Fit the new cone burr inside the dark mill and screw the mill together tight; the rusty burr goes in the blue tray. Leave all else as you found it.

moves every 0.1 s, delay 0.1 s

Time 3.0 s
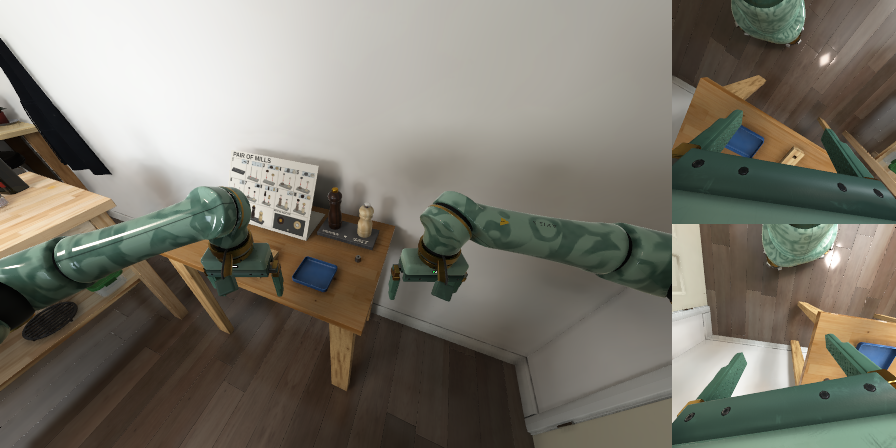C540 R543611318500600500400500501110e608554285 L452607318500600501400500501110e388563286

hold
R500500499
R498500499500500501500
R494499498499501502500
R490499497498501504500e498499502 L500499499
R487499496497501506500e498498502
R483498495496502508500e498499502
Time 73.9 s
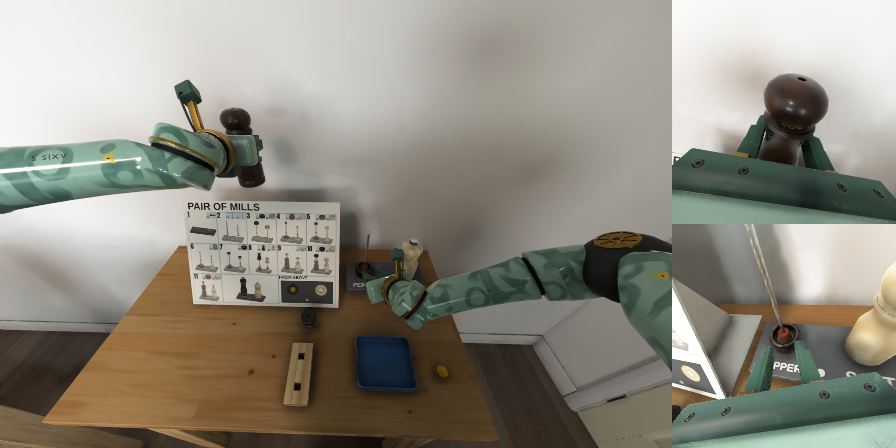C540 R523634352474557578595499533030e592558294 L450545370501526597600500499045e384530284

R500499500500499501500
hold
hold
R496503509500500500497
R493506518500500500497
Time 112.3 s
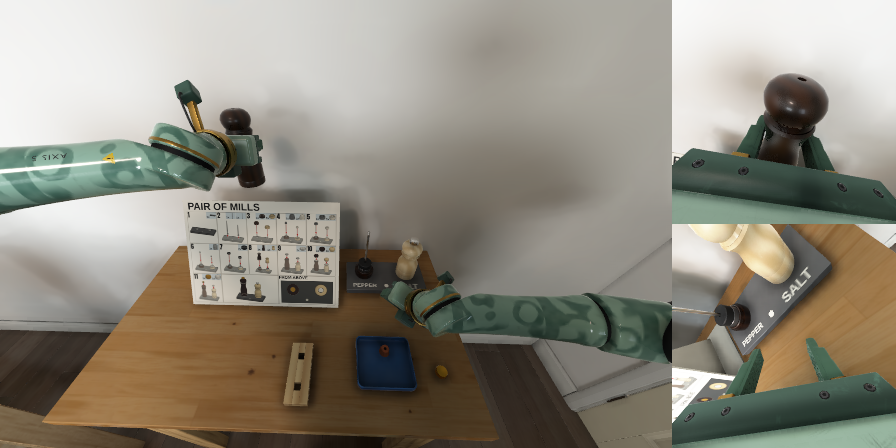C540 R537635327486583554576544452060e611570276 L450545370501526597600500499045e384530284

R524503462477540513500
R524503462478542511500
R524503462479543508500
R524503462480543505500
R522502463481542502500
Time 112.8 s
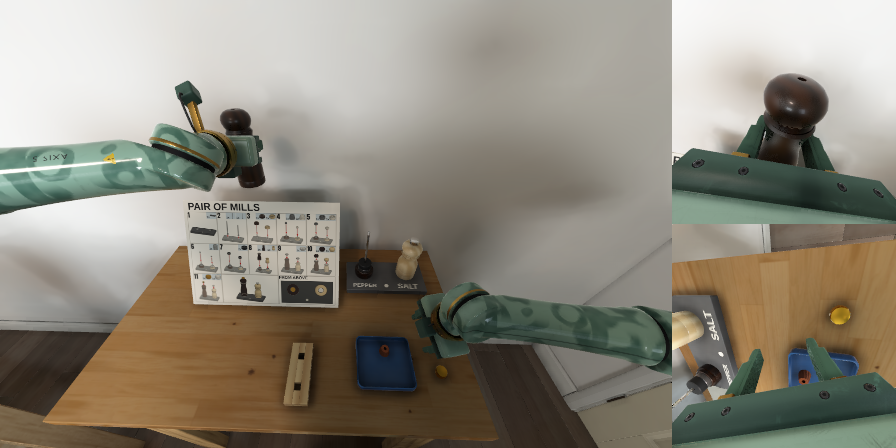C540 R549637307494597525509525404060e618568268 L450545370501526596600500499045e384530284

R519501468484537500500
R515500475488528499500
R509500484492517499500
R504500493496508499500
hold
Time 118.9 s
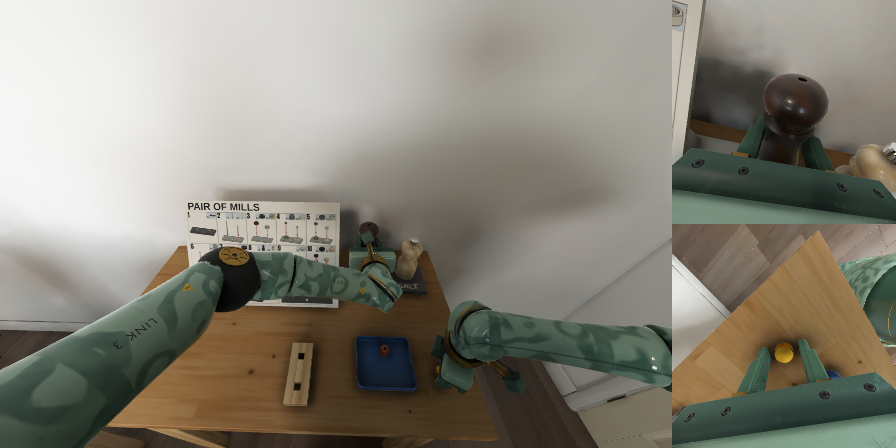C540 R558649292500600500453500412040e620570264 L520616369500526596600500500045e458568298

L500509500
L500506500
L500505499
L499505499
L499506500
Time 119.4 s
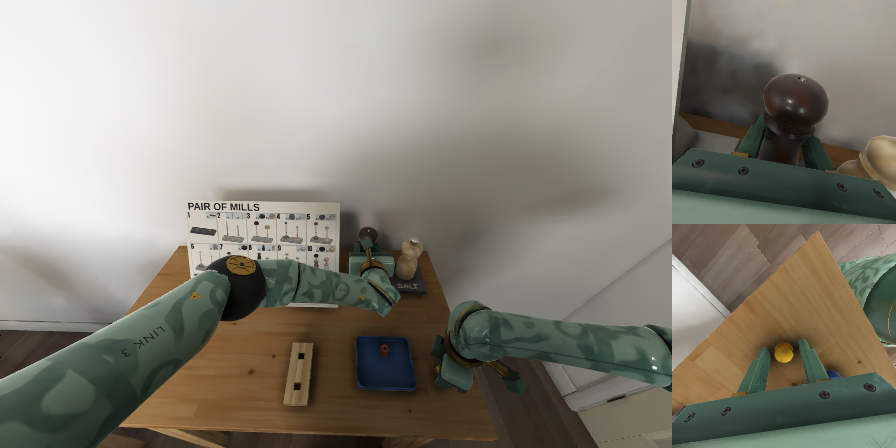C540 R558649292500600500453500412040e620570264 L520620369501526596600500499045e460571296

hold
L500506499
hold
L500500499
R500500500500500500460 L500501499500500500537
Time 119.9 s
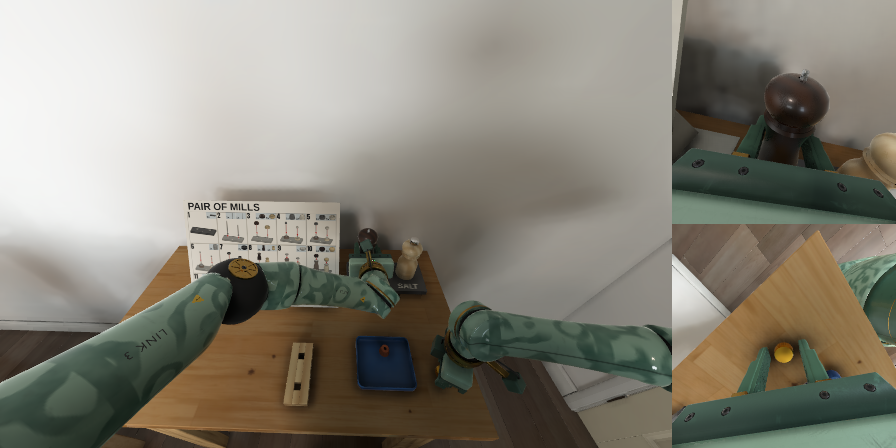C540 R558649292500600500453500412040e620570264 L520622369501526597600500499045e460572296

hold
hold
hold
R500498500 L500499498
R500492500 L500499487
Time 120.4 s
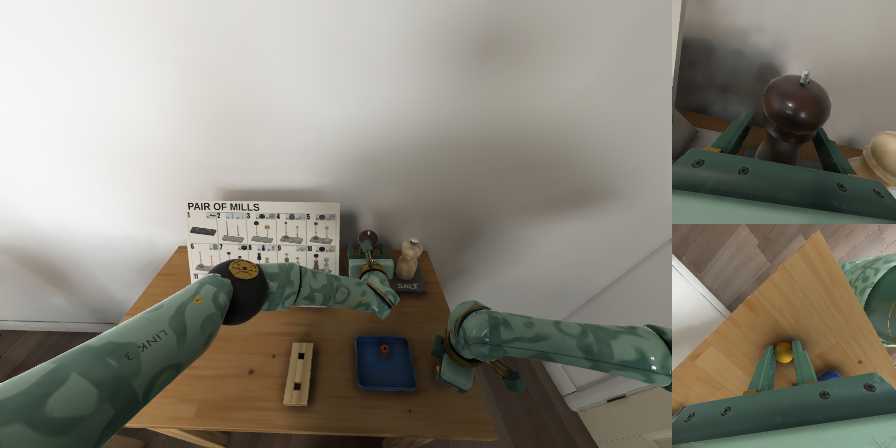C540 R558649292500600500453500412024e620570264 L520622369501526597600500499082e461572295

R500485500 L499499476e491501503
R498479503500496500500 L499499469e490503502
R496474509500489500500 L499498469
R492473520500476500500 L498495472
R487474530499465500500 L495491477
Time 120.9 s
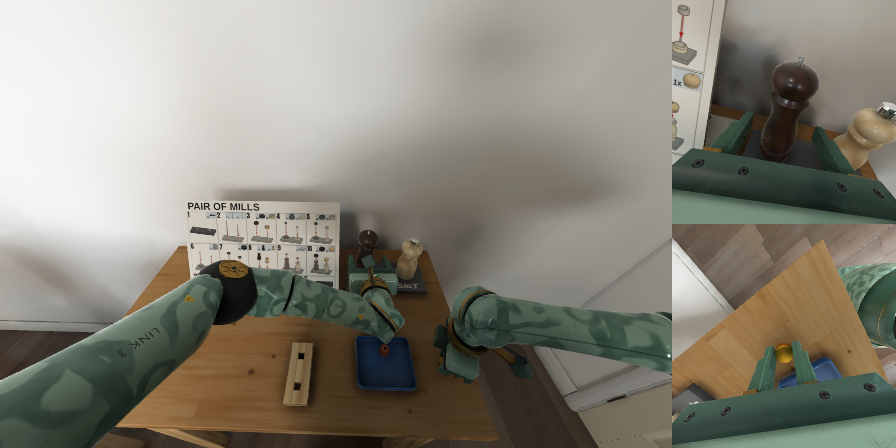C540 R557639294500600500464500407024e621566265 L520622355501526596600500499082e456573296

R484473536499457500500 L488487481
R483471539500454500500 L480482485
R483470539500453500500 L477480489
R483470540500452500500 L479483491
R483471539500452500500 L487490495
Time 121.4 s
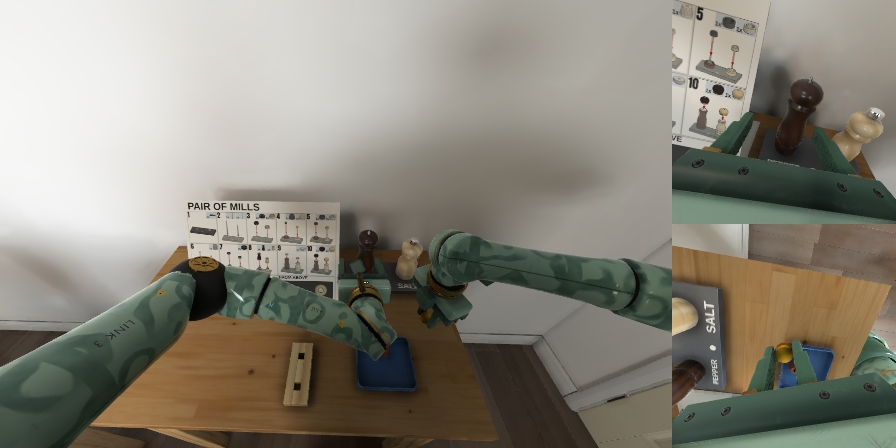C540 R548624314500600499543499410024e612562278 L512614347501527596600500499082e445574298

R483471539500452500500
R483470539501452500500
R483470539501452500500 L500499500
R482471538500452500500
R481473537500452500500
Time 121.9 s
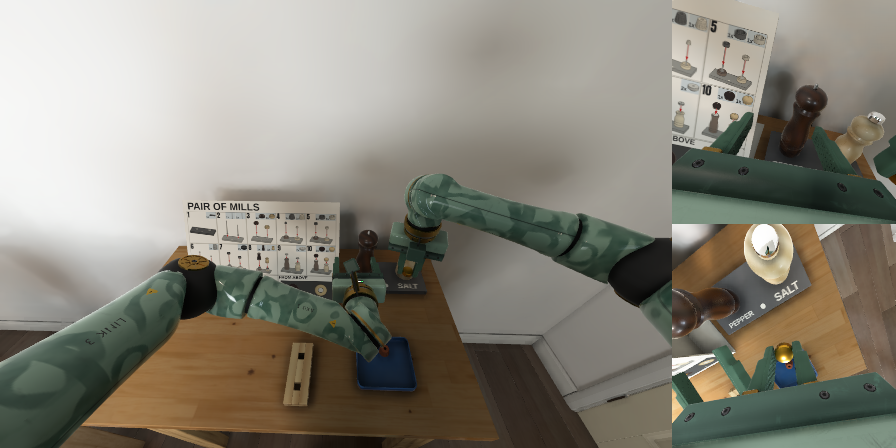C540 R539609335500600500597500477024e599557291 L510612346501526596600500499082e441574298

R479474536500452500500
R476475535501452500500
R472476534501453500500
R470477532501455500500
R473482525501462500500
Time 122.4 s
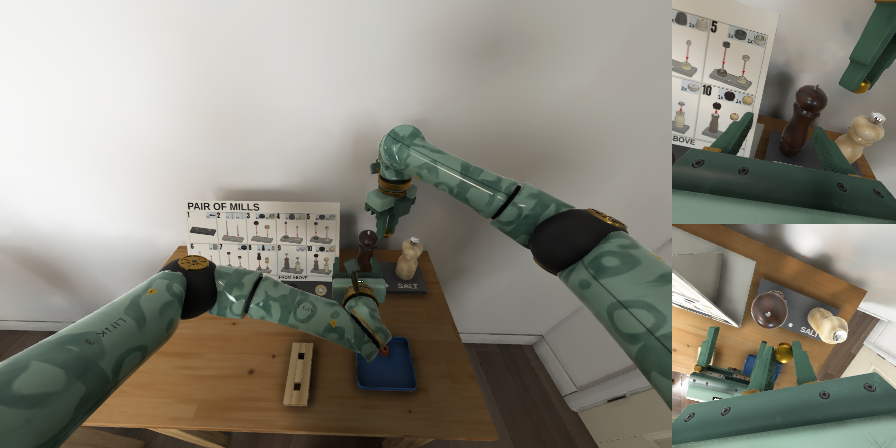C540 R527595354500600499580501560024e577554301 L510612346500526596600500500082e441574298

R479487518501472500500
R489493510501484500500
hold
hold
hold
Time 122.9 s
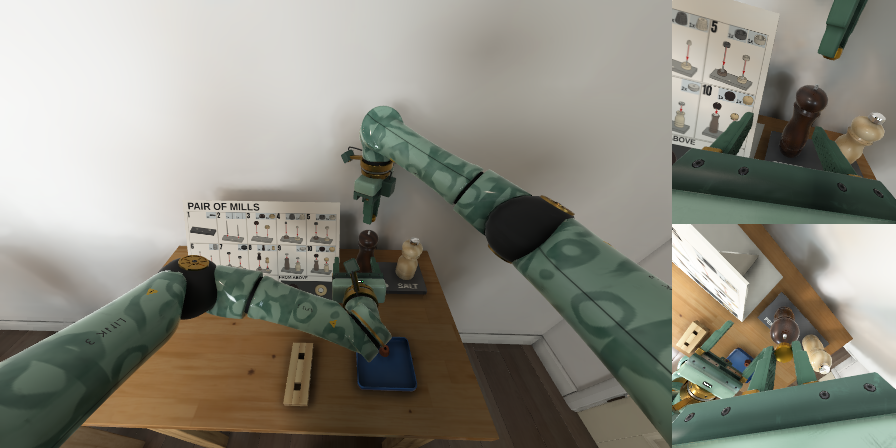C540 R519591361500600500554500584024e561550303 L510612346500526596600500500082e442574298

R500510500
R500519500
R500521500
R500516500
R500509499 L500499499
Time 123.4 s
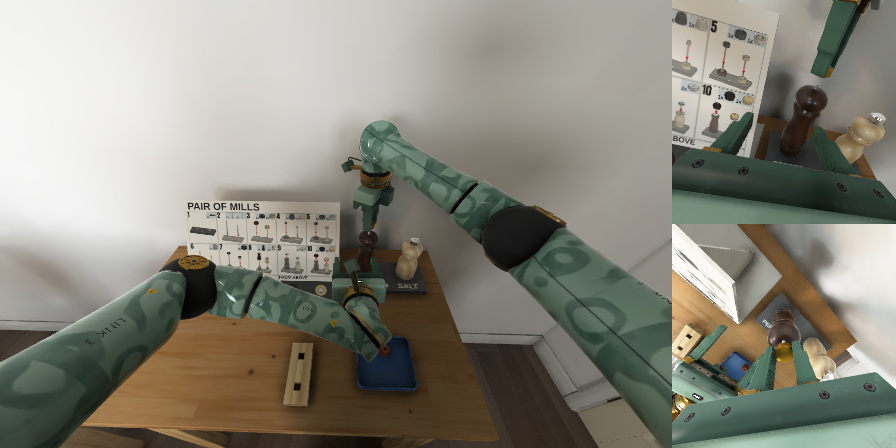C540 R519598361500600500554500584024e561554303 L510612346501526596600500499082e441574298

hold
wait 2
R500500500
hold
R500501500
R500502499
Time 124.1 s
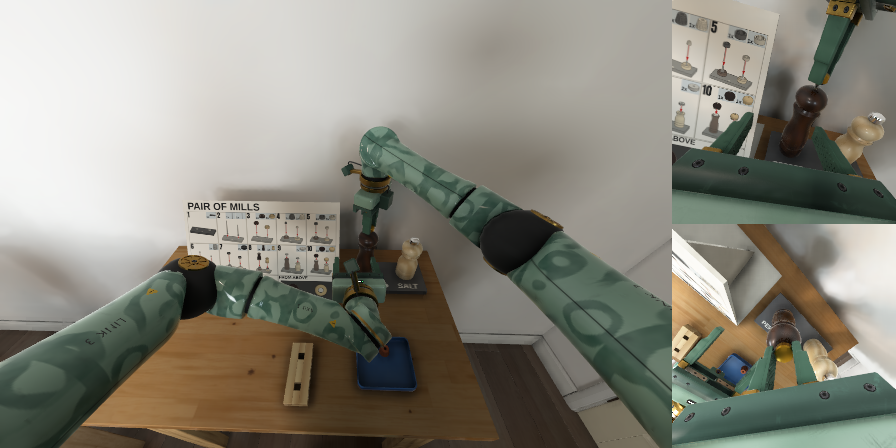C540 R519600361500600500554500584024e561555303 L510612346501526596600500499082e442574298

R500502499
R500502499
R500502500
hold
hold
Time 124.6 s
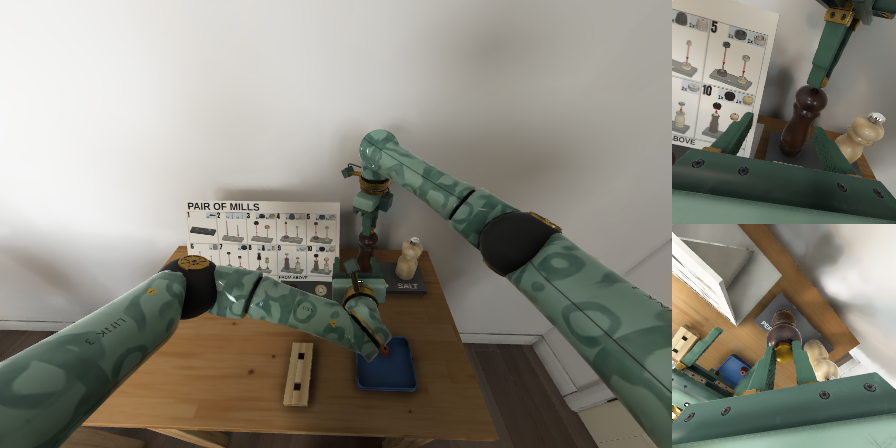C540 R519601361500600500554500584024e561556303 L510612346501526596600500499082e441574298

hold
R500499499
R500500499
R500502499
R500502500500513500500
R500501500500536500500
R501501500501553500500
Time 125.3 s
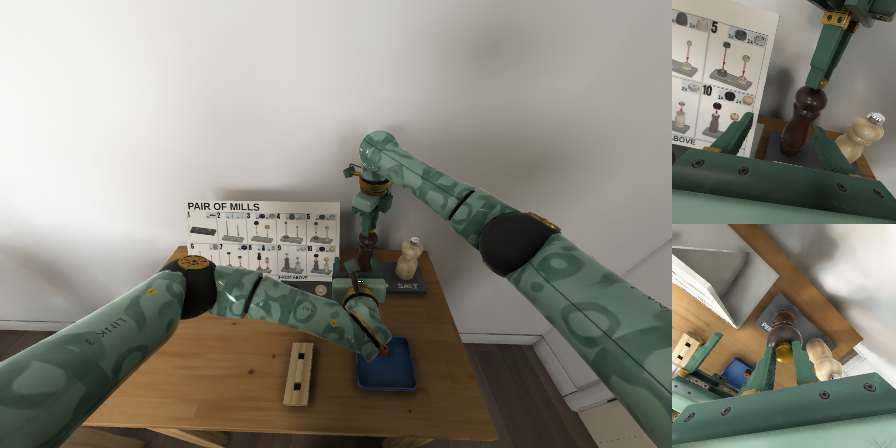C540 R519602362500600500565500576024e561556303 L510612346501526596600500499082e442574299

R501501500501560499500
R501501499500560499500
R501501499501560499500
R501501499501560500500
R501501499501560500500
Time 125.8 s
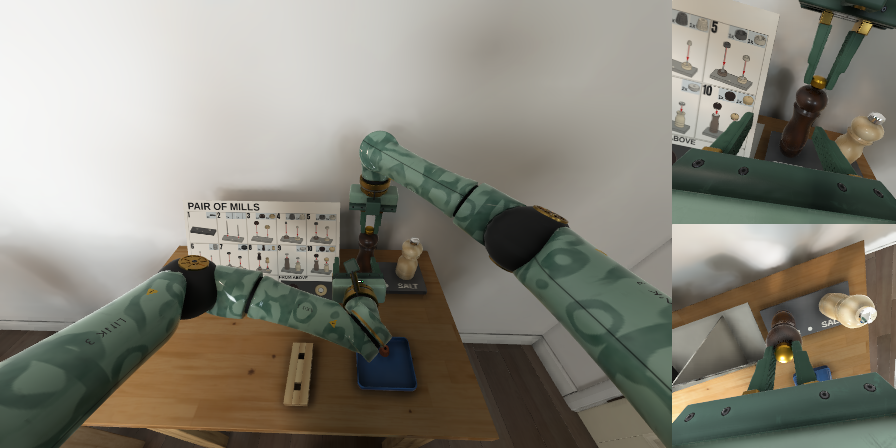C540 R520602361500600500597500478024e562554303 L510612346501526596600500499082e442574298

R501501499500560500500e502490501
R501501499500560500500
R501501499500560500500
R500501499500560500500
R500501499500559499500
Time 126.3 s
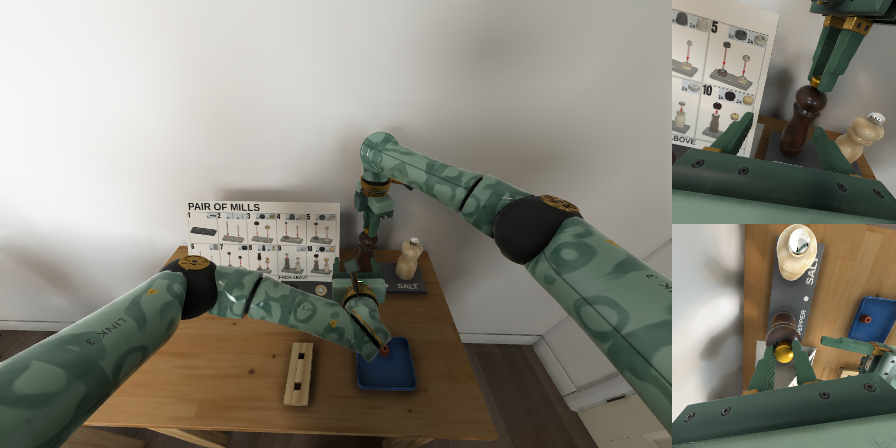C540 R520602361500600500524500403024e564550303 L510612346500526596600500500082e442574299

R500501499501559499500
R500501499501559500500
R499501499501560500500e501490501
R499501500501560500500
R499501500501560500500
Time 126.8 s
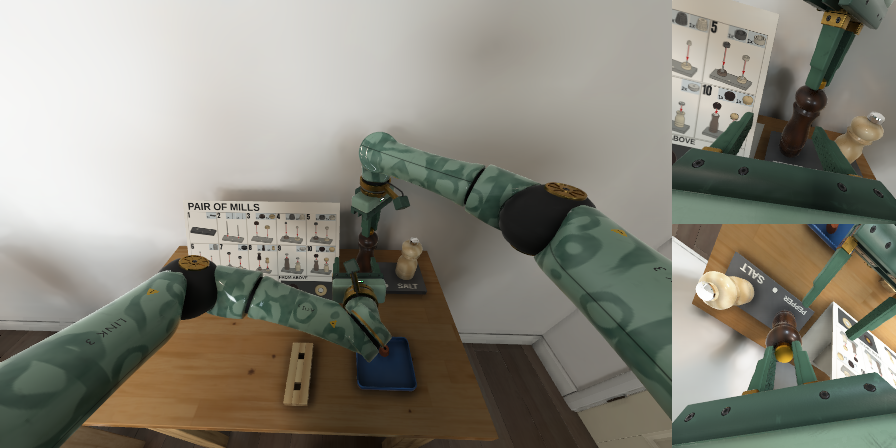C540 R519602361500600500424500435024e564546304 L510612346501526596600500499082e442574299

R500500500500559500500
R500500500500559500500
R500500500501559500500
R499500500501560499500e497488499
R500500500501560500500
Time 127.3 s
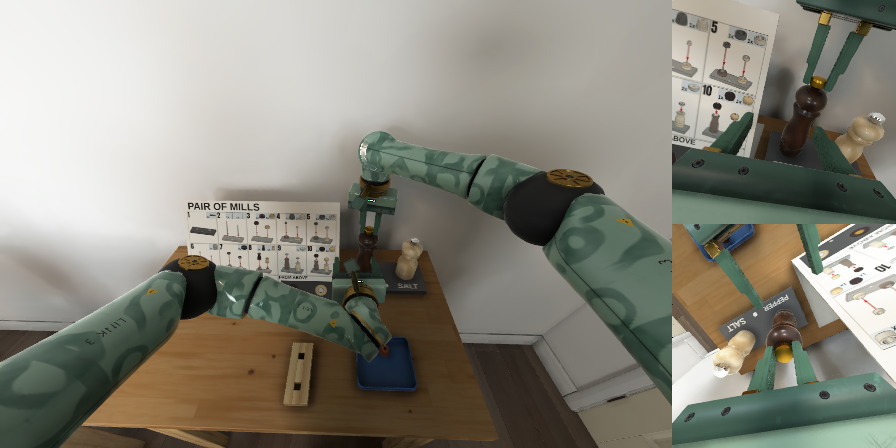C540 R519602361500600500407500538024e564542304 L510612346501526596600500499082e442574298

R500500500501560500500
R500500500501559500500
R500500501500559500500
R500500501500546500500
R500500500501523500500
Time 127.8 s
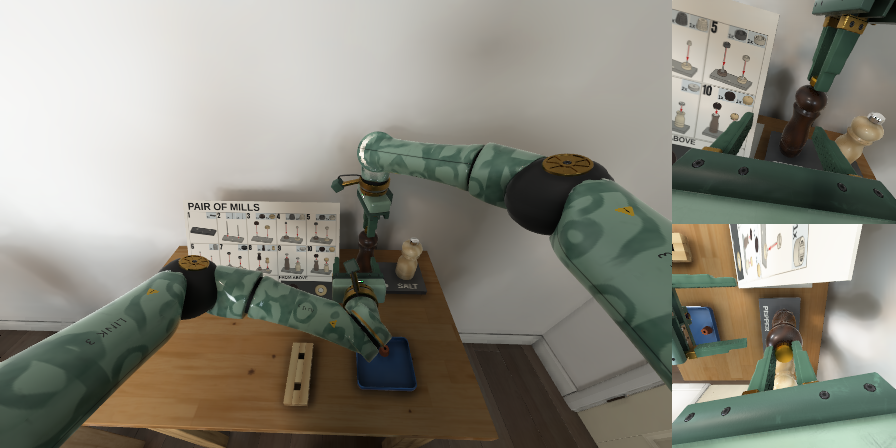C540 R519602361500600499490501599024e562537304 L510612346500526596600500500082e442574298

hold
hold
R500500500500500500500
hold
hold
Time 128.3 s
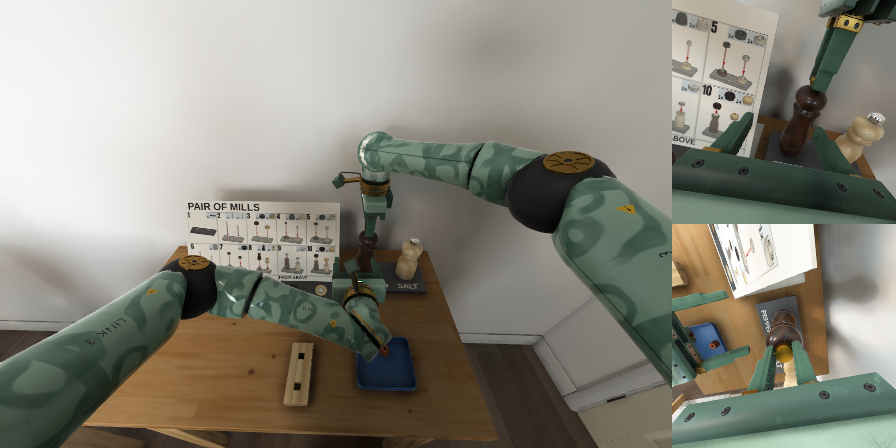C540 R519602361500600500501500600024e562536304 L510612346501526596600500499082e442574298

R500500500501500500510
hold
R500500500500500500500
hold
R499499499500487500500
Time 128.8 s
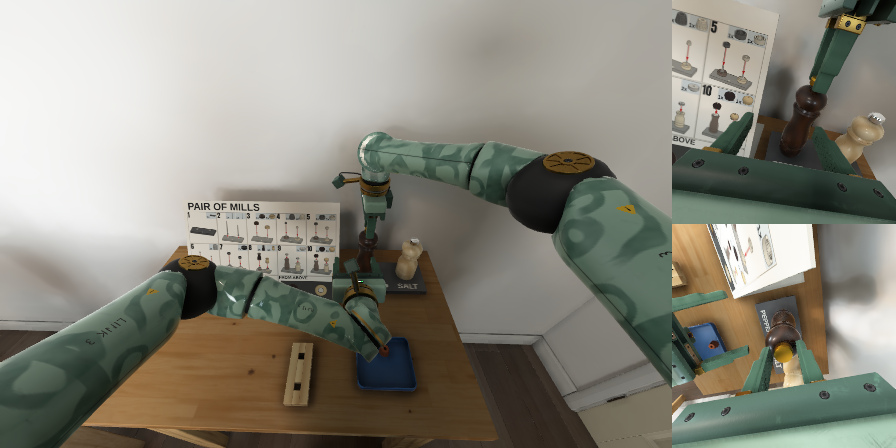C540 R519602361500600500501500600034e562536304 L510612346501526596600500499082e442574298

R500499499500465500500e500501501
R500500499499449500500
R500500499499444500500
R500500499500444500500
R500500500500444500500
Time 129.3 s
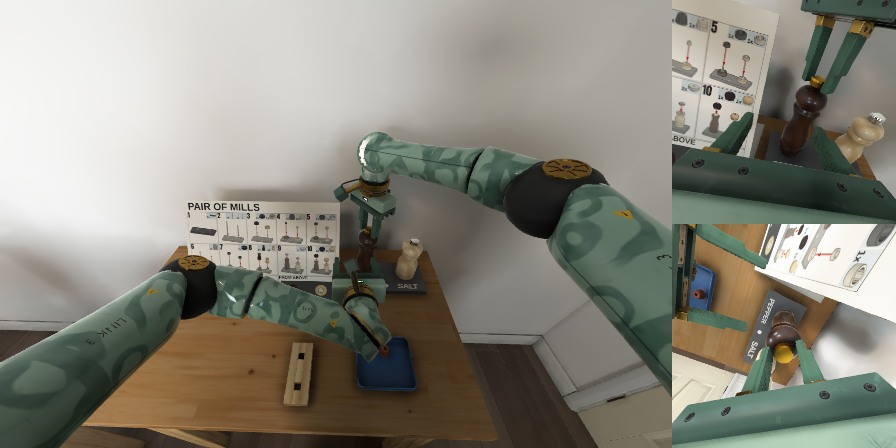C540 R519602361500600500433500574034e562538304 L510612346501526596600500499082e442574298

R501500500500444500500
R500500499499443500500
R500499499499443500500
R500500499499444500500
R500500500500444500500e500505500
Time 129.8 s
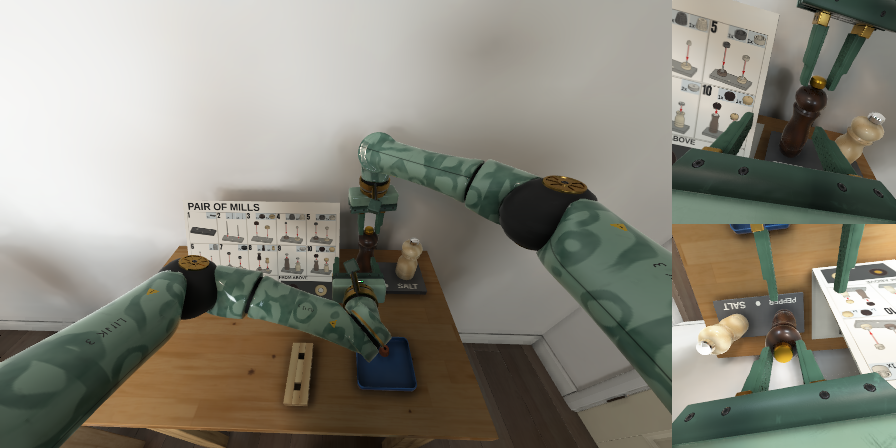C540 R519602361500600500402500479034e563544304 L510612346501526596600500499082e442574298

R500500500500443500500
R500499499500443500500
R500500499499443500500
R500500499499444500500
R500499499500444500500
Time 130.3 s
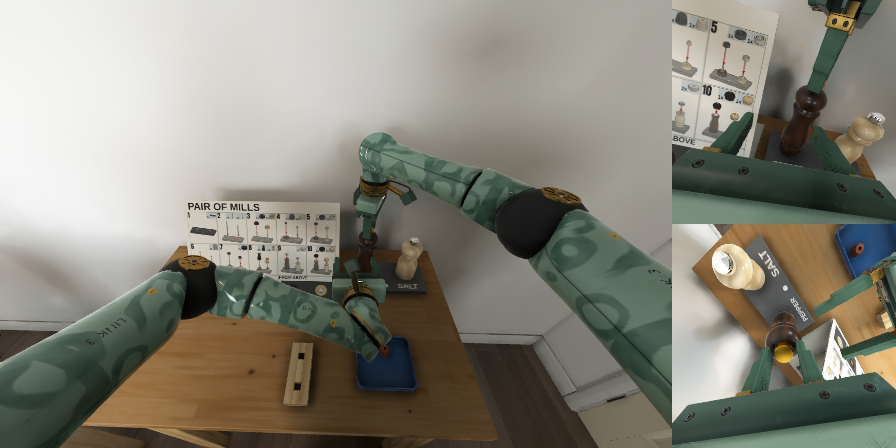C540 R519603361500600499470499405034e563548304 L510612346501526596600500499082e442574298

R500500499500444500500
R500499500500443500500
R499500500499443500500
R500500500500443500500
R500500499500444500500e501504500
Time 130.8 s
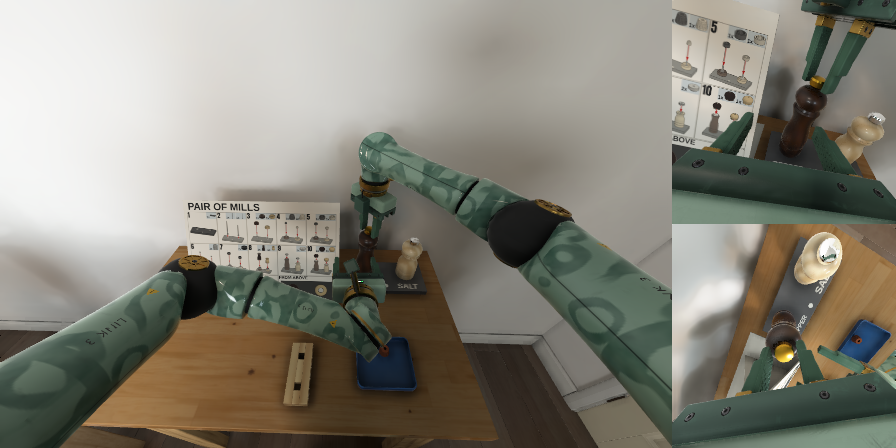C540 R519602361500600499567500426034e562552303 L510612346501526596600500499082e442574298

R501499499500444500500
R500499499499443500500
R500500499499443500500
R500500500500444500500
R500499500500444501500
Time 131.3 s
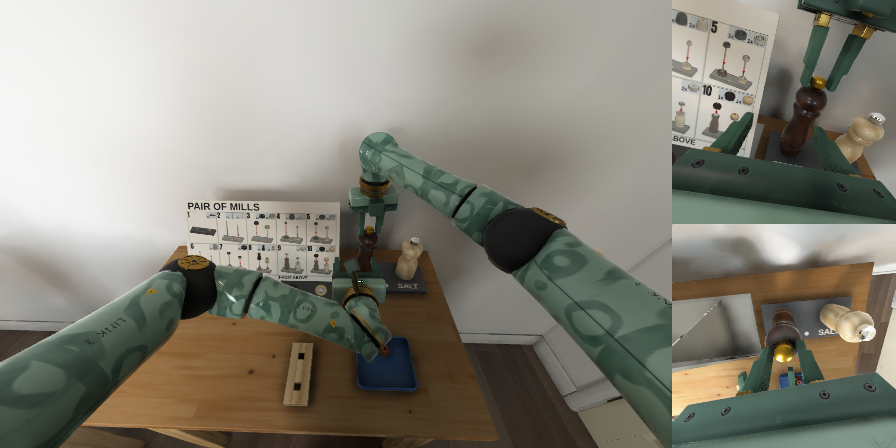C540 R520602361500600500598500521034e562555303 L510612346501526596600500499082e442574298

R500499499499444500500
R499500499499443500500
R499500500500456500500
R500500499500478500500
hold
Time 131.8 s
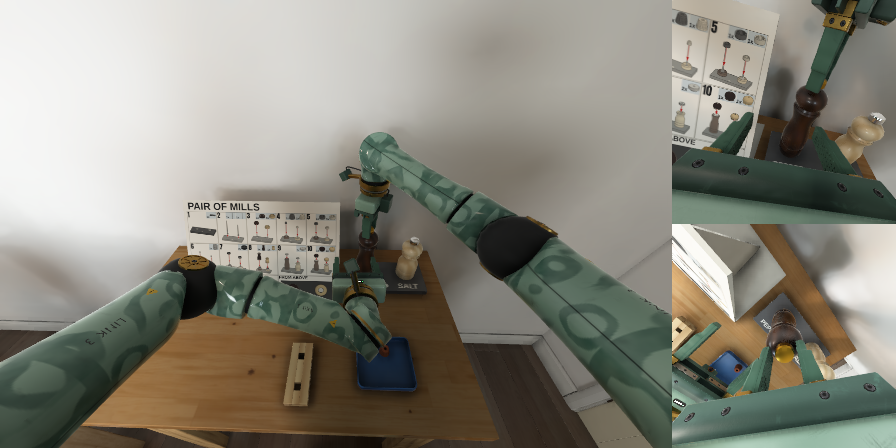C540 R519602361500600500543500590034e560558302 L510612346501526596600500499082e442574298

hold
hold
R500499500500500500467
hold
hold
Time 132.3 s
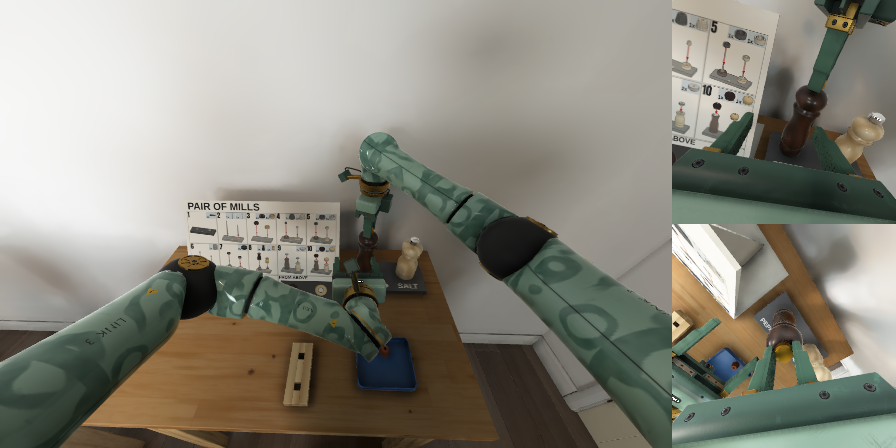C540 R519602361500600500541500591024e560558302 L510612346501526596600500499082e442574298

hold
R500499499500514500500
R500499499501537500500
R500499500501553500500e504492501
R500499500501559500500
R501499500501560499500
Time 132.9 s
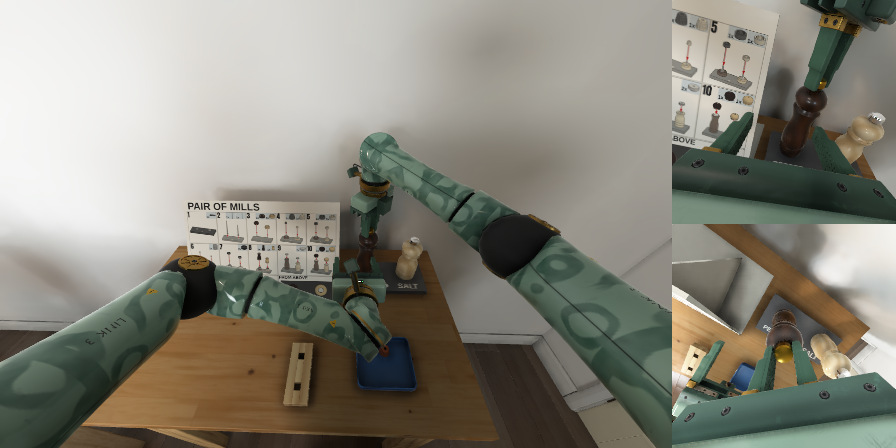C540 R519602361500600500578500563024e561557303 L510612346501526596600500499082e442574298

R500499500501559499500
R500499500501559499500
R500499500501560499500
R501499500501560500500
R501499499501559500500
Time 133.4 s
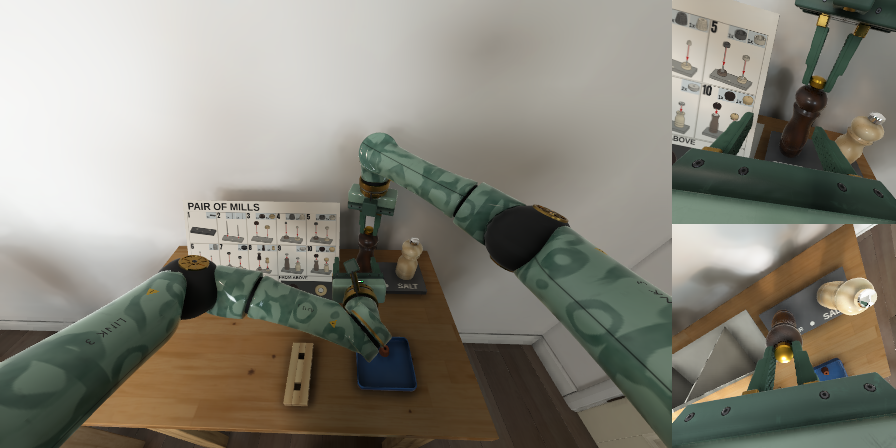C540 R519602361500600500591500459024e562553303 L510612346501526596600500499082e442574298

R500499499501559500500e502491502
R500499500500560499500
R500499500500560500500
R500499499501559500500
R500499499501559500500
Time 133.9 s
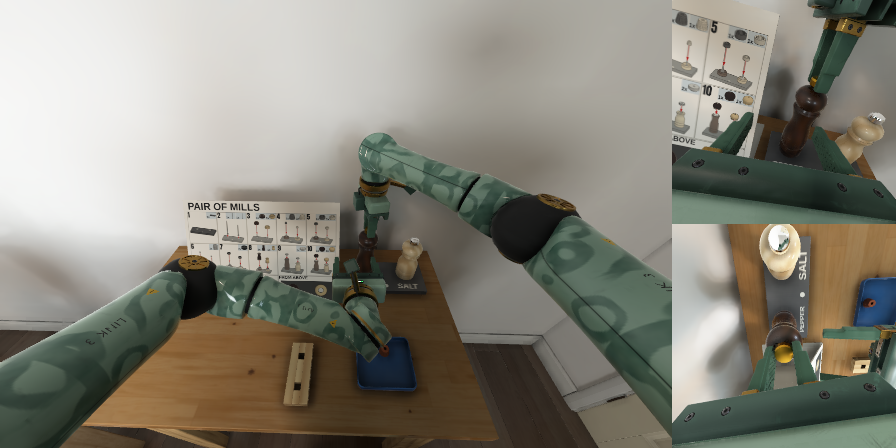C540 R520603361500600500505500400024e563550303 L510612346501526596600500500082e442574298

R500499500501560500500e501489501
R500499500501560500500
R501499500501559500500
R501499500501559500500
R500499500501560499500
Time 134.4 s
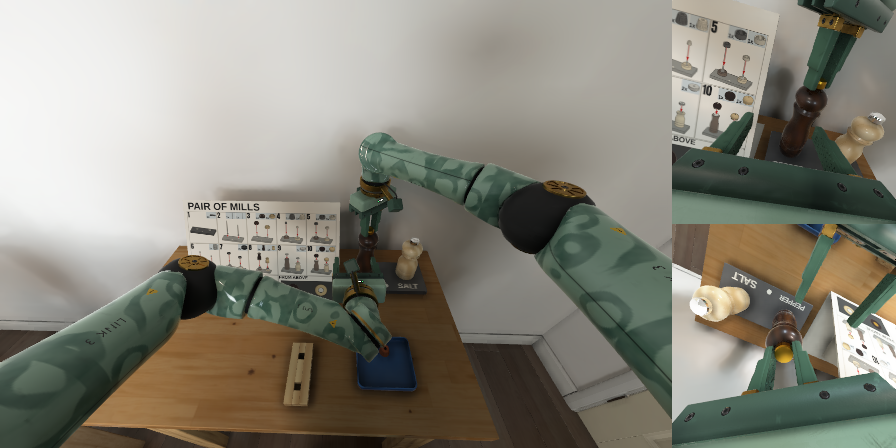C540 R520603361500600500413500450024e564545304 L510612346501526596600500499082e442574298

R500499499501560499500
R500499499501559499500
R501499500501559500500e498488500
R500499500501560500500
R500499499501560500500
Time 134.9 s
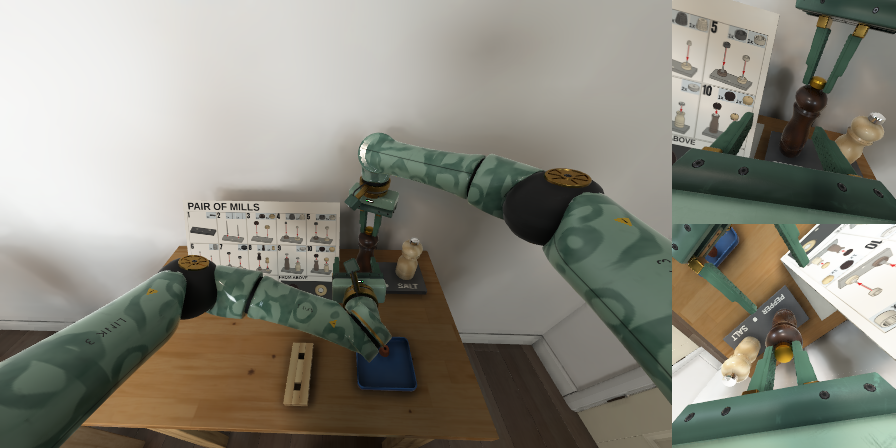C540 R520603361500600500416500555024e563541304 L510612346500526596600500500082e442574298

R500499499501559500500
R500499500500546500500
R500499500500523500500
hold
hold
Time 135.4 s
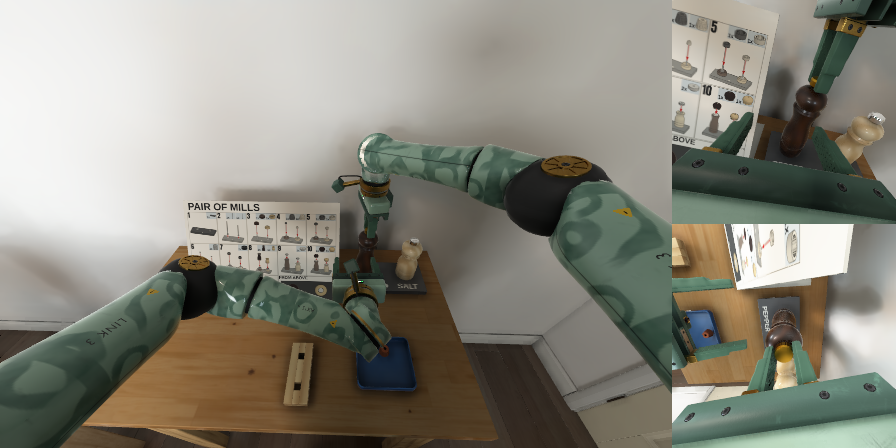C540 R520603361500600499487501599024e562537304 L510612346500526596600500499082e442574298

R500499500501500500510
R500499500501500500509
hold
hold
R500499499500496500500
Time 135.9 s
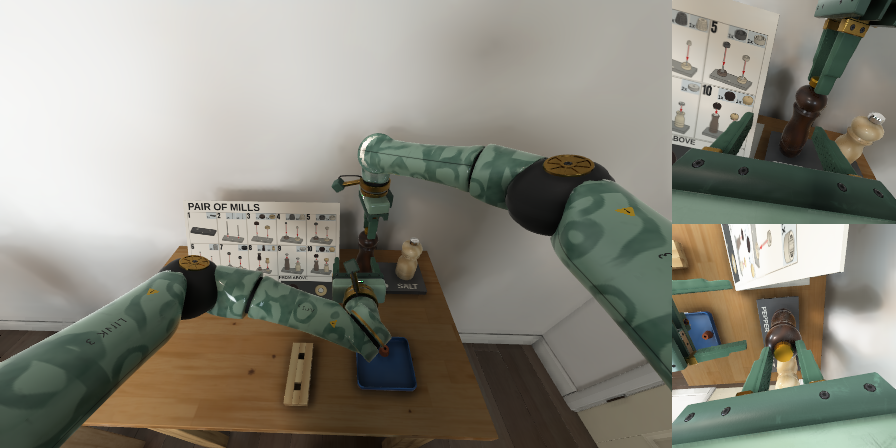C540 R520603361500600500487500599033e562537304 L510612346501526596600500499082e442574298

R500499499499476500500
R500500499499454500500
R500500500499443500500e501507500
R500500499499440500500
R499499499500440500500
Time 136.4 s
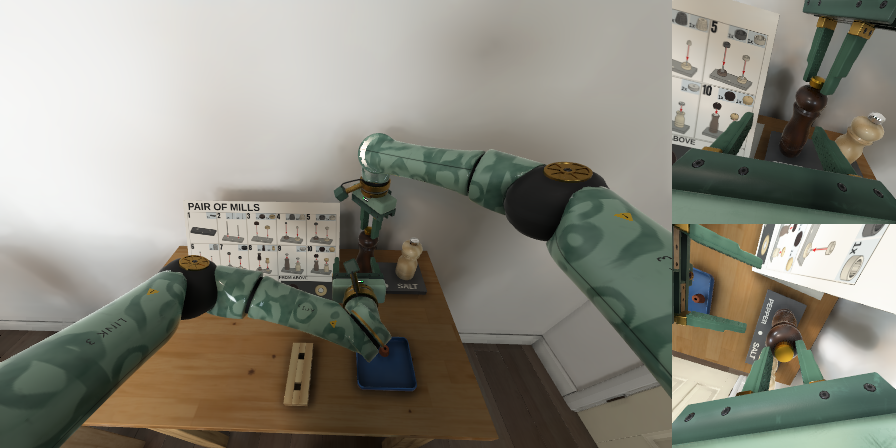C540 R520603361500600500436500577033e563539304 L510612346501526596600500499082e442574298

R500500499500440500500
R500500499499440500500
R500500500499441500500
R500500500499441500500
R500500499499441500500e499506500
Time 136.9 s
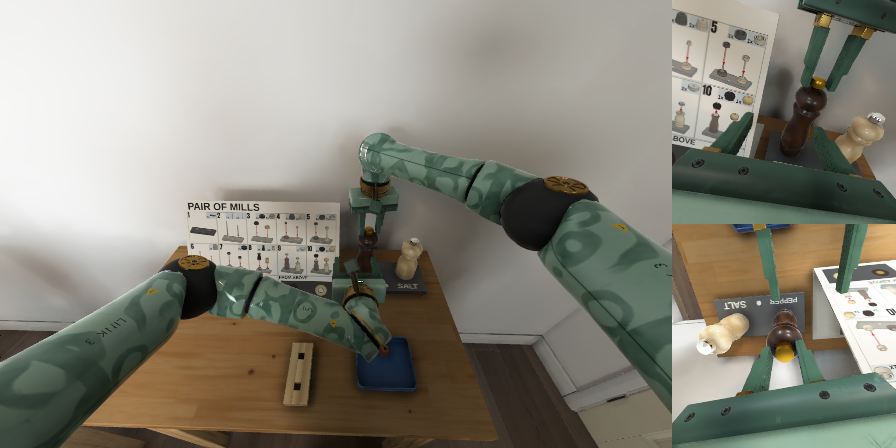C540 R520603361500600500403500478033e564544304 L510612346501526596600500499082e442574298

R499499499500440500500
R499499499500440500500
R500500499499441500500
R500500500499441500500
R500500500500440500500
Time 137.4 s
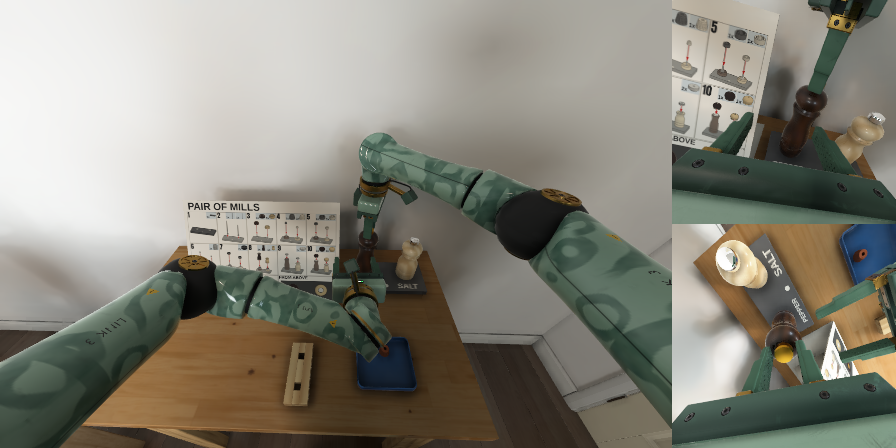C540 R520603361500600500476500403033e563549303 L510612346501526596600500499082e442574298

R500499499500440500500
R500500499500441500500
R500500499500441500500e500504500
R500500500499441500500
R500499500499440500500
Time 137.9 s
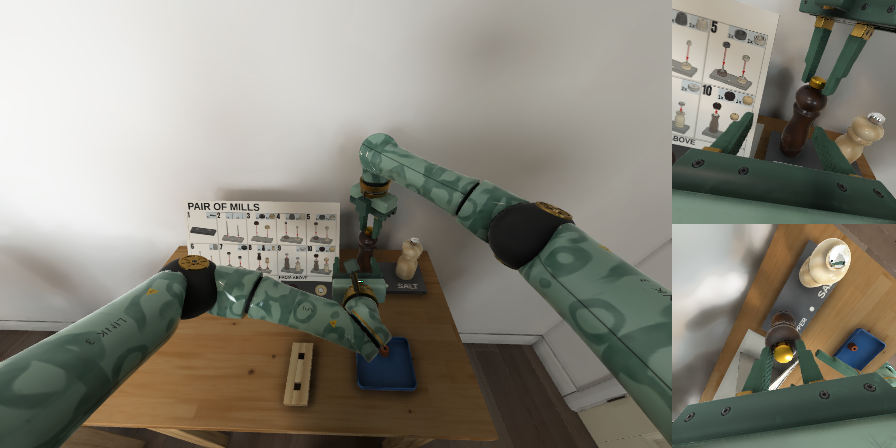C540 R520603361500600500575500434033e563553303 L510612346501526596600500499082e442574298

R499500499499440500500
R500500499500440500500
R500499499500441501500
R500499500500441501500
R500500499499440500500
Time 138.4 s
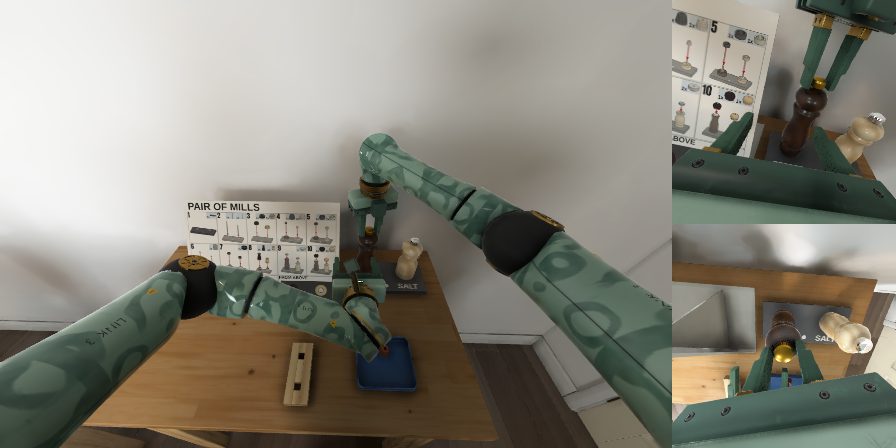C540 R520603361500600500593500537033e562556303 L510612346501526596600500499082e442574298

R500500499499445500500
R499500499500465500500
R500500500500487500500
hold
hold
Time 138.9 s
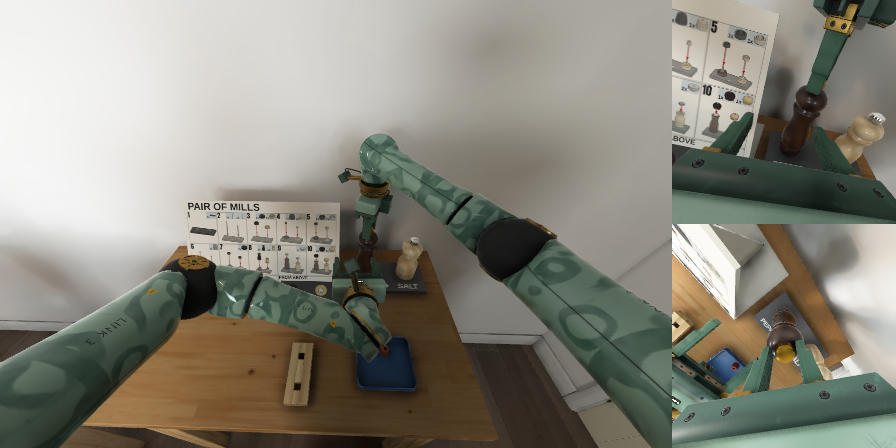C540 R520603361500600500542500591033e560559302 L510612346501526596600500499082e442574298

R500499499500500500467
hold
R500499500
hold
R500499500501505500500
